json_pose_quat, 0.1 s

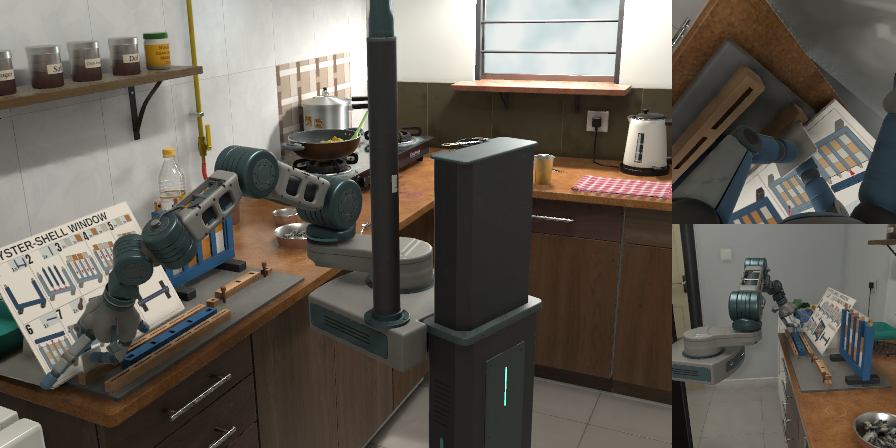R 306 598 873, 47 17 -87, 81 30 50, 0, tips 0 6 147, 126 0 135, 0 24 158, -127 0 135. Base. Camera -1015 1099 1548, 73 -62 -30, -66 -75 -4
{"arm": {"position": [0.306, 0.598, 0.873], "rotation": [0.148, 0.554, 0.792, 0.211], "gripper": 0.000, "thumb": [0.000, 0.006, 0.147], "index": [0.126, 0.000, 0.135], "middle": [0.000, 0.024, 0.158], "ring": [-0.127, 0.000, 0.135]}, "base": [0.000, 0.000, 0.000]}

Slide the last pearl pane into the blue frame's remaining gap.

{"arm": {"position": [0.306, 0.597, 0.873], "index": [0.126, 0.000, 0.136], "middle": [0.000, 0.020, 0.158]}}
